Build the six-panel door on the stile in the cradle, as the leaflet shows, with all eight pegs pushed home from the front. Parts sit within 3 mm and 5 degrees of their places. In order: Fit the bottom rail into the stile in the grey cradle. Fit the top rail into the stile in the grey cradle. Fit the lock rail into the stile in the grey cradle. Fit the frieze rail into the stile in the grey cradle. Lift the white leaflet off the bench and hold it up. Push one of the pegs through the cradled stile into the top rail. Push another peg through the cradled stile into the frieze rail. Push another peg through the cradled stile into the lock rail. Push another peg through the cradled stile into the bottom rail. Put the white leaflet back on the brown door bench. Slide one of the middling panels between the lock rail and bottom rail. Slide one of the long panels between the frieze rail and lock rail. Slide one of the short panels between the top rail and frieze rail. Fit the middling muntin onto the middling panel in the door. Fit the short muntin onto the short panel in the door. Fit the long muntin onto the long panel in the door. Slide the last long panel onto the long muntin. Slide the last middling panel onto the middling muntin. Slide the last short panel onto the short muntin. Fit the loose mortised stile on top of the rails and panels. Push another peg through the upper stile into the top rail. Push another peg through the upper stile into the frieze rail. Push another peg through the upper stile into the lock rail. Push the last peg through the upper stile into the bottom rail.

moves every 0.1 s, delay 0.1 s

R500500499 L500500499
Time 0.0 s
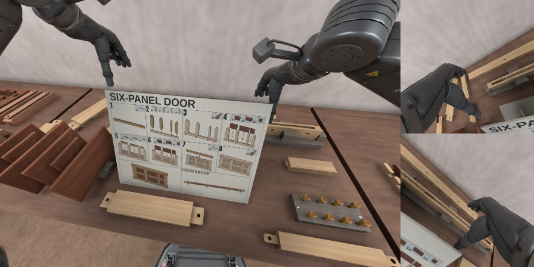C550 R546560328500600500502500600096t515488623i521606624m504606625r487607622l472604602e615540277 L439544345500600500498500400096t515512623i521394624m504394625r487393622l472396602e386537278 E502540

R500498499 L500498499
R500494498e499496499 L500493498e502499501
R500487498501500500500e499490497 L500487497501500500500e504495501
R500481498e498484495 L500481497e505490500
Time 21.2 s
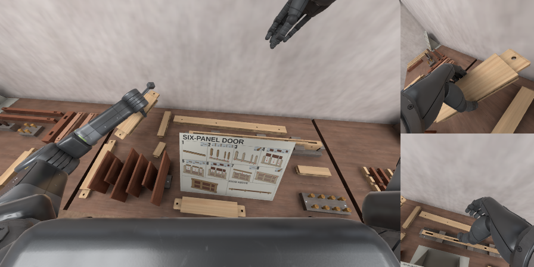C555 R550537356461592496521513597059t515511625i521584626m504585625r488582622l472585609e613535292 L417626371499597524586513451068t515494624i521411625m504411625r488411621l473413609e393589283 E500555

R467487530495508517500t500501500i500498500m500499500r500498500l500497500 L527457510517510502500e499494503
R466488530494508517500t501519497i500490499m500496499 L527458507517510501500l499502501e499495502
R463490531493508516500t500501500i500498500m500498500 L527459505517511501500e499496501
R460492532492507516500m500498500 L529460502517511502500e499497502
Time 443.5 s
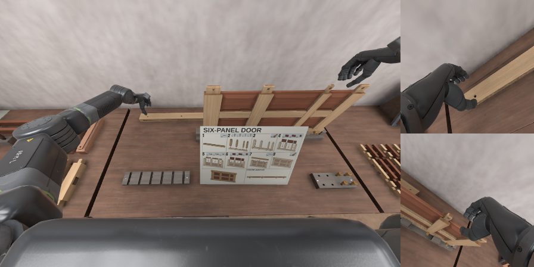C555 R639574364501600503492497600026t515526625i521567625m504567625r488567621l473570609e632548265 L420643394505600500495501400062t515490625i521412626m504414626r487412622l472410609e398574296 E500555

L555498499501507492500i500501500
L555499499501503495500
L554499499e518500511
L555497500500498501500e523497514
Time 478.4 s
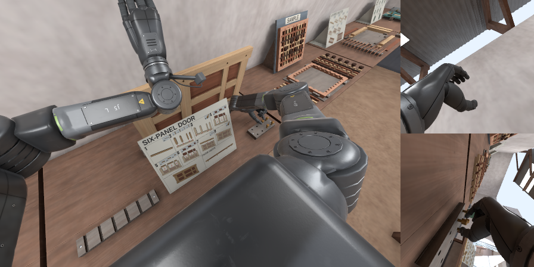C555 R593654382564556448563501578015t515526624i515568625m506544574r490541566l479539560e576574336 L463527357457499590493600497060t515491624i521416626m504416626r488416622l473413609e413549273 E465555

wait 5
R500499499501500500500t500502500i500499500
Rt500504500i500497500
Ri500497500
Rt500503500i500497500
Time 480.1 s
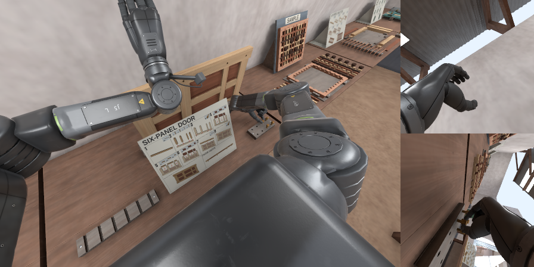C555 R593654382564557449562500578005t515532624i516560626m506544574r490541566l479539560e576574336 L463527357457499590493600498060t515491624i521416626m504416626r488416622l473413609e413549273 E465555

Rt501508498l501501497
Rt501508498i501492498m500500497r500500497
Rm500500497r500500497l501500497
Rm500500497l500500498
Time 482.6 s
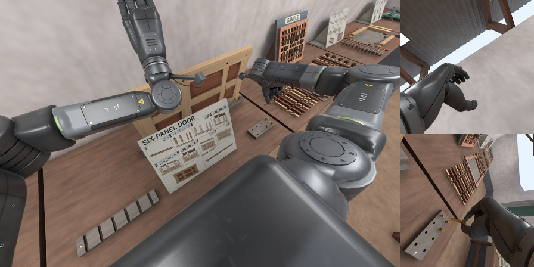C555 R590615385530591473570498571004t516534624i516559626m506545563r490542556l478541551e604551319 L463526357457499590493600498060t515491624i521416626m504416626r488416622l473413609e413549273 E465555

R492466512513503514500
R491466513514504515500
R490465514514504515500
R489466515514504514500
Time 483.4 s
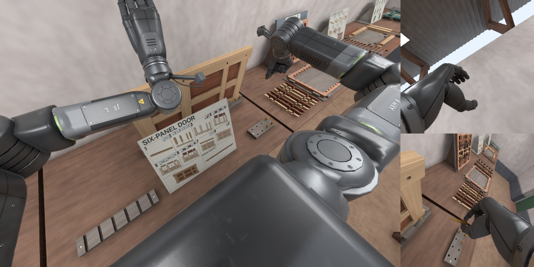C555 R581588398489599509577502564004t516534624i516559626m506545563r490542556l478541551e610547312 L463526357457499590493600498060t515491624i521416626m504416626r488416622l473413609e413549273 E465555

R484472522514504514500
R483476523514503514500
R482483523514503514500
R481497523512503512500
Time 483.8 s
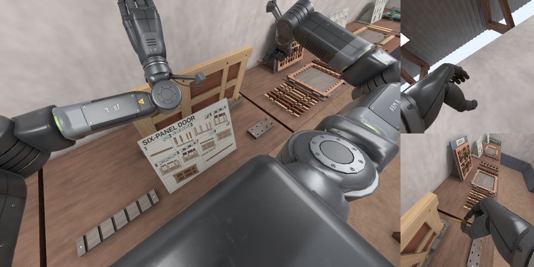C555 R574576408471591529580506560004t516534624i516559626m506545563r490542556l478541551e609547313 L463526357457499590493600498060t515491624i521416626m504416626r488416622l473413609e413549273 E465555

R481516521509503508500
R484523516505502505500
R491515507
R498503501
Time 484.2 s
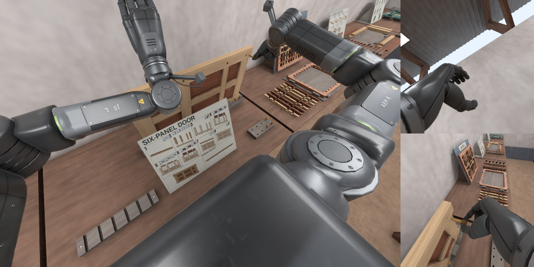C555 R567578417461583541581509558004t516534624i516559626m506545563r490542556l478541551e607548316 L463526357457499590493600498060t515491624i521416626m504416626r488416622l473413609e413549273 E465555

hold
hold
hold
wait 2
R498500500501499500500
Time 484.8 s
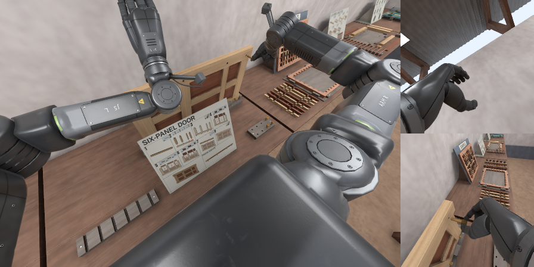C555 R566580418460582541581510558004t516534624i516559626m506545563r490542556l478541551e606548317 L463526357457499590493600498060t515491624i521416626m504416626r488416622l473413609e413549273 E465555

R496501501502499501500
R496501502
R497500502
R497500502
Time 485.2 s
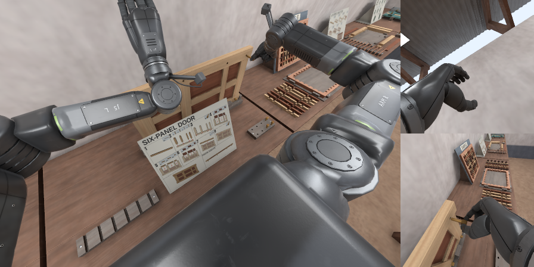C555 R565580419459581542580509559004t516534624i516559626m506545563r490542556l478541551e606548317 L463526357457499590493600498060t515491624i521416626m504416626r488416622l473413609e413549273 E465555

R497500502
R497500501
hold
hold
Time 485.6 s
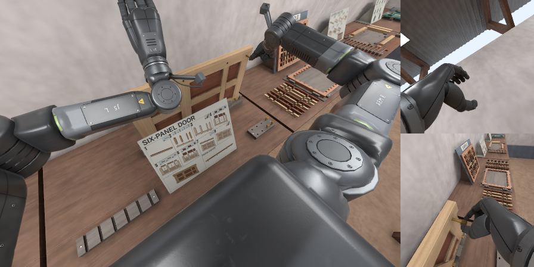C555 R564580420459581542580510559004t516534624i516559626m506545563r490542556l478541551e605548318 L463526357457499590493600498060t515491624i521416626m504416626r488416622l473413609e413549273 E465555

R500500499
hold
hold
hold
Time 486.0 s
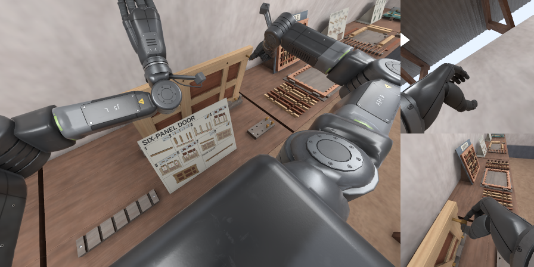C555 R564580420459581542580509559004t516534624i516559626m506545563r490542556l478541551e605548318 L463526357457499590493600498060t515491624i521416626m504416626r488416622l473413609e413549273 E465555

R496500503t500512496i502488495r500501500
R493500508t500514495i502485494
R490499510t501515495i503485494
R490499511499500499500
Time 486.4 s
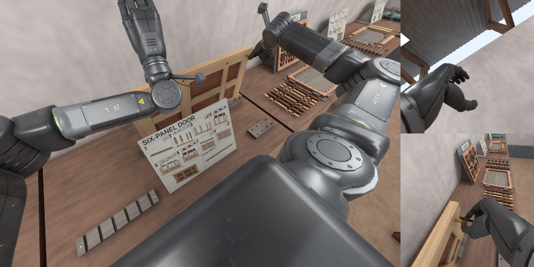C555 R563580422459581542580510559003t515534624i516558625m506545563r490543556l478541551e604549320 L463526357457499590493600498060t515491624i521416626m504416626r488416622l473413609e413549273 E465555

R492499509m500500499
R493499508e492498508 Le501500501
R495499504
hold
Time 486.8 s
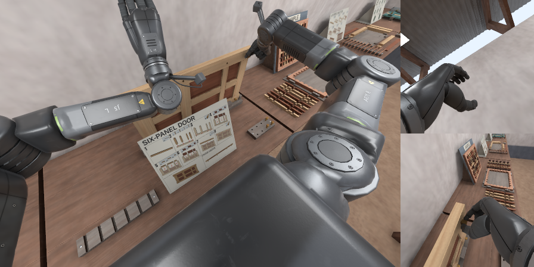C555 R560580426460582541580510559003t515534624i517558625m506545563r490543556l478541551e600549324 L463527357457499590493600497060t515491624i521416626m504416626r488416622l473413609e413550273 E465555

hold
hold
hold
R499500499
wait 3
Rt501511497i501489496
Rt500504499i500496499
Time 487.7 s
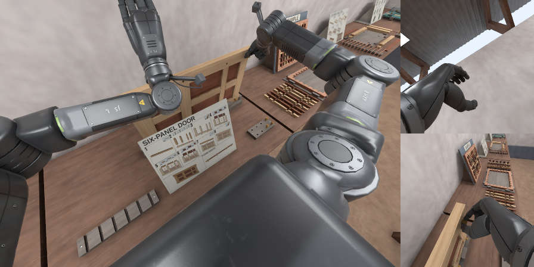C555 R559580426460582542580509559003t515534624i517558625m506545562r490543556l478541551e599549324 L463527357457499590493600498060t515491624i521416626m504416626r488416622l473413609e413550273 E465555

Rt500499500i500501500
R500500499t500499500i500501500
Rt500498500i500502500
Rt500498500i500502500
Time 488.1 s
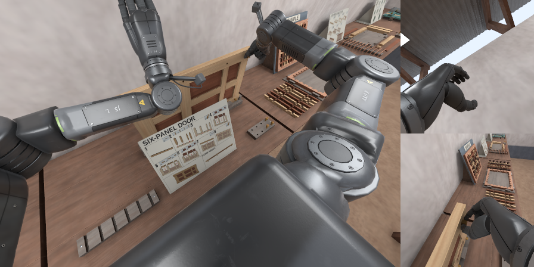C555 R559580426460582542580509559005t515532624i516560625m506545562r490543556l478541551e599549324 L463527357457499590493600498060t515491624i521416626m504416626r488416622l473413609e413550273 E465555

Rt500497500i500502500
Rt500499500i500502500
Ri500502500
Ri500501500
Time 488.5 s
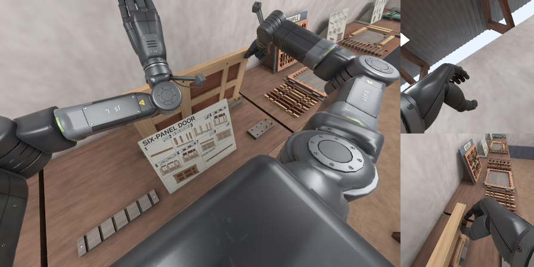C555 R559580426460582542580509559009t515530624i516562625m506545562r490543556l478541551e599549324 L463527357457499590493600498060t515491624i521416626m504416626r488416622l473413609e413550273 E465555

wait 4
R504489493
R510478487t500498500i500502500m500500501
R516471481498499498500t500496500i499504500m500499505r500498504l500499504
R519473478495498495500i499504500m500499506r500499504l500499503
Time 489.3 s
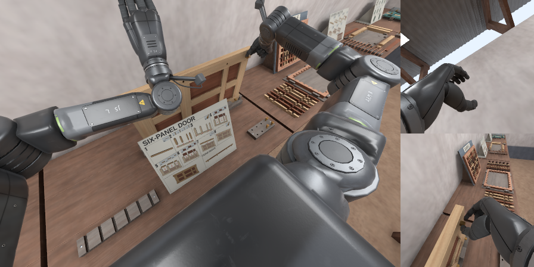C555 R561576424460582542580509559010t515530624i516563625m506545563r490543556l478541551e601549322 L463527357457499590493600497060t515491624i521416626m504416626r488416622l473413609e413550273 E465555

R520489477491497491500r500499507l501498506
R520509477488497488500m500498505r500499505l501499504
R519525478487497487500t500499500r500499505l501499504
R518531479487496486500m500499504r500500502
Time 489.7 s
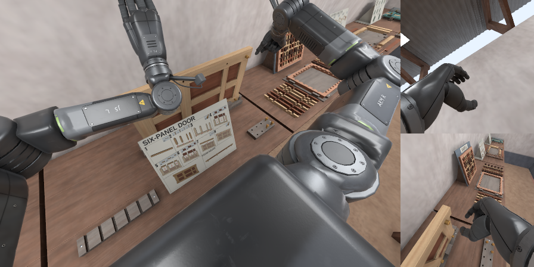C555 R570572415468590531579507561014t515527624i515568625m506543569r490541563l479539557e605548319 L463527357457499590493600498060t515491624i521416626m504416626r488416622l473413609e413550273 E465555

R518534480486496486500r500500501
R517534482486496486500r500500501
R515534483487497486500m500501501
R515535484487497486500m500501501
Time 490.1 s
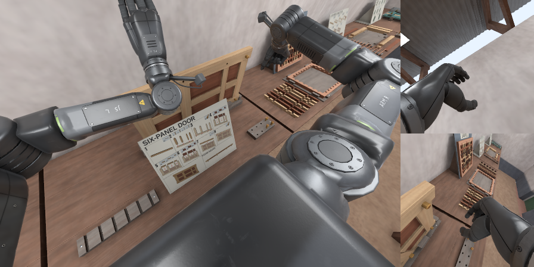C555 R577583408483598514577504563014t515526624i515568625m506542573r490540565l479539559e606548317 L463527357457499590493600498060t515491624i521416626m504416626r488416622l473413609e413550273 E465555

R514533485487496486500
R514532486487496486500m500501501
R514531487487497486500
R513530487487497486500
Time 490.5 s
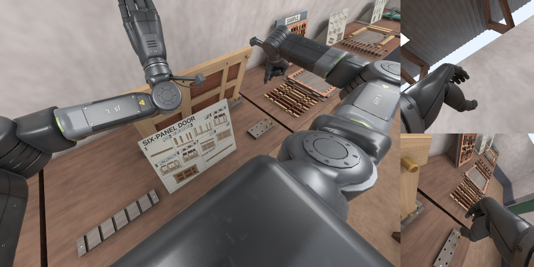C555 R585599400506600493574500568015t515526624i515568625m507543574r490540566l479539559e605549318 L463527357457499590493600498060t515491624i521416626m504416626r488416622l473413609e413550273 E465555

R512529488487497486500
R512528489486497486500
R512526490487497486500
R511525490487496486500
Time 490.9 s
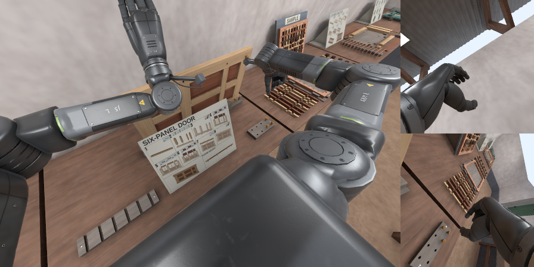C555 R591609395523595478571499570015t515526624i515568625m507544574r490540566l479539559e602552322 L463527357457499590493600498060t515491624i521416626m504416626r488416622l473413609e413550273 E465555

R510524491487496486500e488506513
R510524492487497486500
R509522494487497486500
R508525493487497486500
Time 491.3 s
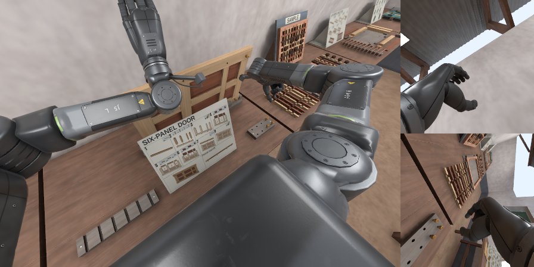C555 R597619391544581461567499574015t515526624i515568625m507544574r490540566l479539559e597554327 L463527357457499590493600497060t515491624i521416626m504416626r488416622l473413609e413550273 E465555

R506529495487496486500
R505533496488497487500
R503539498491498491500
R501541498496499495500
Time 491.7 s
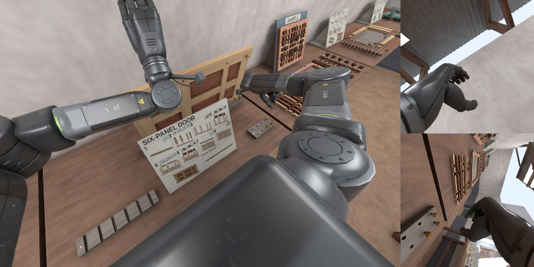C555 R601629389559565452564500577015t515526624i515568625m507544574r490540566l479539559e588560333 L463526357457499590493600498060t515491624i521416626m504416626r488416622l473413609e413550273 E465555

R499528498499499498500
hold
R500500499
hold
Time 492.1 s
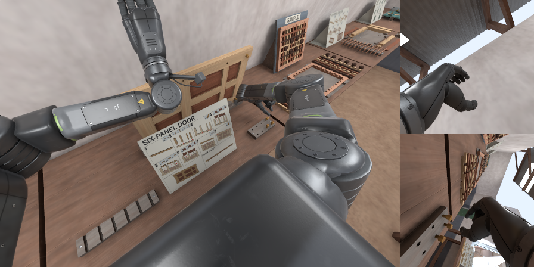C555 R601641388564557448563500578015t515526624i515568625m507544574r490540566l479539559e582567335 L463526357457499590493600497060t515491624i521416626m504416626r488416622l473413609e413550273 E465555

hold
hold
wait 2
R499507499
R500514499500499499500
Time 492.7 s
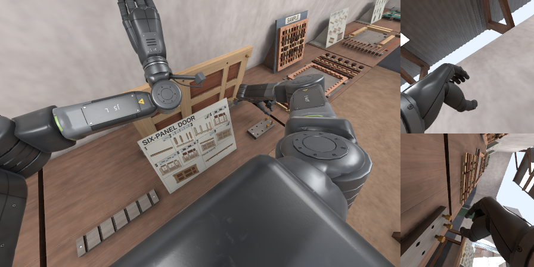C555 R601641389564557449563500578015t515526624i515568625m507544574r490540566l479539559e582567335 L463526357457499590493600498060t515491624i521416626m504416626r488416622l473413609e413550273 E465555

R499522499
R499525499
R499523499
R500516499
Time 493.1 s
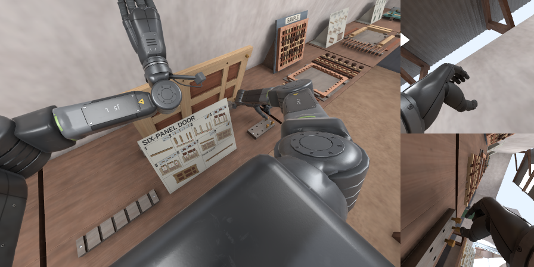C555 R601650388565557449562500579015t515526624i515568625m507544574r490540566l479539559e578572336 L463526357457499590493600497060t515491624i521416626m504416626r488416622l473413609e413550273 E465555

R500509499
hold
hold
hold
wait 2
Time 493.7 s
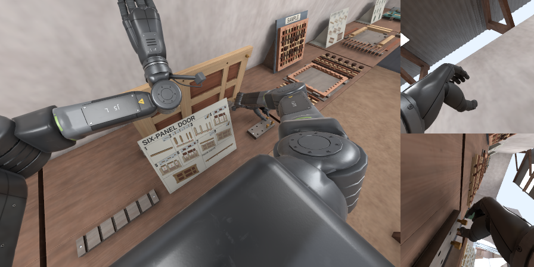C555 R601654389565557449562500579015t515526624i515568625m507544574r490540566l479539559e575575336 L463526357457499590493600498060t515491624i521416626m504416626r488416622l473413609e413550273 E465555

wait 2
R500500499500501500500t500502500i499497500
Rt500504500i500495500
Ri500495500
Rt500504500i500495500
Rt500503500i500495500
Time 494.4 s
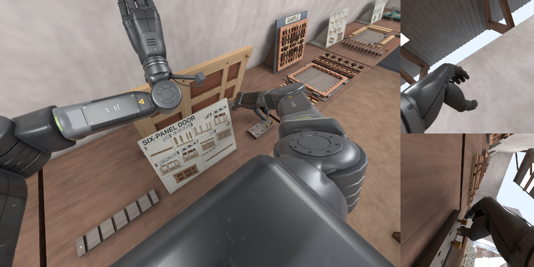C555 R602654389564557449562500578010t515529624i515563626m507544574r490540566l479539559e575575336 L463526357457499590493600497060t515491624i521416626m504416626r488416622l473413609e413550273 E465555

Rt500503500i501495500
Rt500503500i501494500
Rt500501500i500498499
Rt501505499i501494498m500500499r500500499l500500499
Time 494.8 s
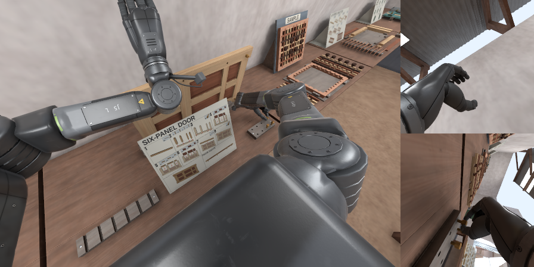C555 R602654389564557449562500578005t515531624i516559626m507544574r490540566l479539559e575575336 L463526357457499590493600498060t515491624i521416626m504416626r488416622l473413609e413550273 E465555

Rt501508498i501491497m500500497r500500497l501500497
Ri501492497
Rt501509497i502491497m500500497r500500497l501501497
Rm500500497r500500497l501500497
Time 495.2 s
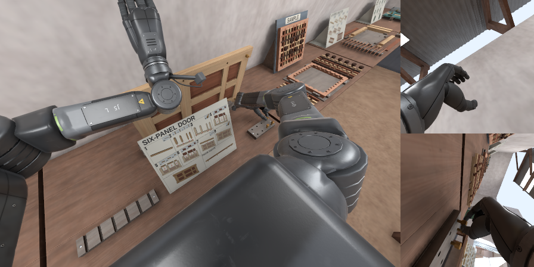C555 R602654389564557449562500578004t515532624i516557625m507544572r490540564l479539557e575575336 L463526357457499590493600498060t515491624i521416626m504416626r488416622l473413609e413550273 E465555

Rm500500497l500500498
Rm500500497r500500497l500500498
hold
Ri501491497m500500497r500501497l500501498
hold
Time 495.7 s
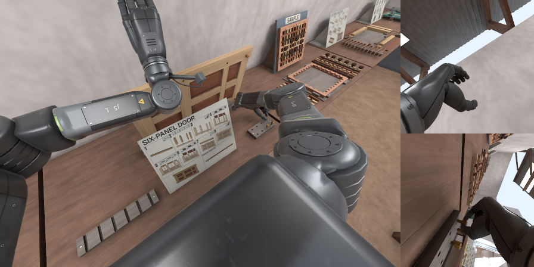C555 R602654389564557449562500578004t515533624i517558625m507544568r490540560l479539554e575575336 L463526357457499590493600498060t515491624i521416626m504416626r488416622l473413609e413550273 E465555

R500497499m500500497r500501498
R500492499m500500497r500501498l500501499e504491500
R500485499e508487500
R499480499e510485500
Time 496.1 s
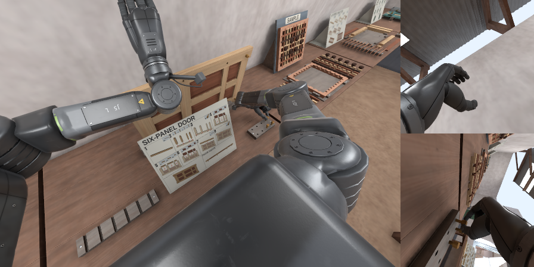C555 R602652389564557449562500578004t515532624i516558625m507544564r490542557l478541552e576574336 L463526357457499590493600498060t515491624i521416626m504416626r488416622l473413609e413550273 E465555

R499474499m500501499r499502499l500501499
R499467499
R498462497503501502500
R495461495507502507500
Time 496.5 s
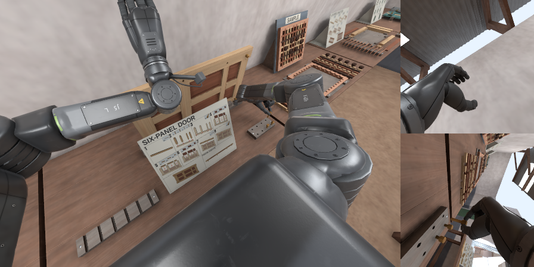C555 R601640388564557449562500578004t515532624i516558625m507545563r490543556l478542551e581567335 L463526357457499590493600498060t515491624i521416626m504416626r488416622l473413609e413550273 E465555

R490466493511502511500
R484473491513503512500
R479478491514503513500
R477480492514503513500
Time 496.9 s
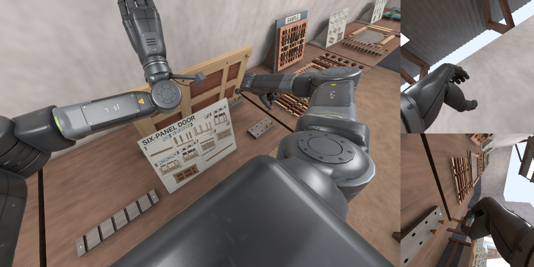C555 R596628386553574458565497576004t515532624i516558625m507545562r490543556l478542551e593558329 L463526357457499590493600498060t515491624i521416626m504416626r488416622l473413609e413550273 E465555

R476480492514503514500
R475480493514503514500
R475478494514503514500
R474477495514503514500
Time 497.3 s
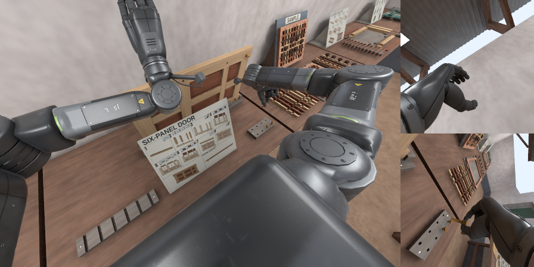C555 R587621384538588471568495573004t515532624i516558625m507545562r490543556l478542551e601553323 L463526357457499590493600498060t515491624i521416626m504416626r488416622l473413609e413550273 E465555

R474475496514503514500
R473473498514503513500
R473472499514503513500
R472470501514503514500
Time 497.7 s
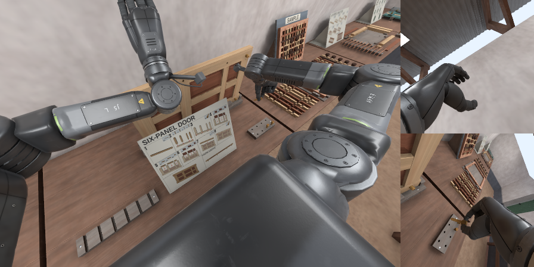C555 R574610384516598491572494569004t515532624i516558625m507545562r490543556l478542551e605550318 L463526357457499590493600498060t515491624i521416626m504416626r488416622l473413609e413550273 E465555

R473469502514503514500
R473467503514502513500
R472466504514502513500
R472465506514503514500
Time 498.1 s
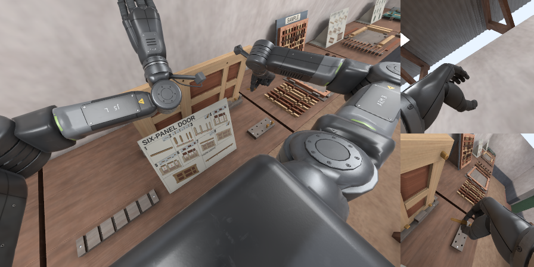C555 R562596386497599511576495565004t515532624i516558625m507545562r490543556l478542551e607548316 L463526357457499590493600498060t515491624i521416626m504416626r488416622l473413609e413550273 E465555

R471465508514503514500
R472465509514503514500
R472466511515502513500
R473469514515502513500
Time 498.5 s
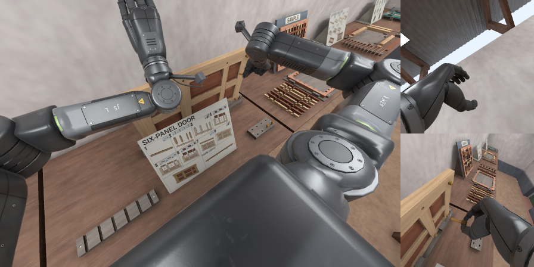C555 R552583389480594528579498561004t515532624i516558625m507545562r490543556l478542551e606548317 L463526357457499590493600498060t515491624i521416626m504416626r488416622l473413609e413550273 E465555

R474484516512502511500
R478506518508502508500
R484517515504501504500
R493512508
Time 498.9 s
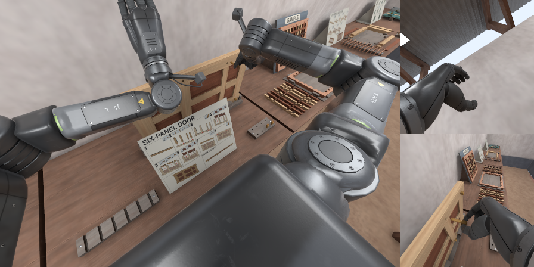C555 R541576397468584544581500559004t515532624i516558625m507545562r490543556l478542551e603549321 L463526357457499590493600498060t515491624i521416626m504416626r488416622l473413609e413550273 E465555

R498504501501500500500
Rt502509498
hold
R500500499
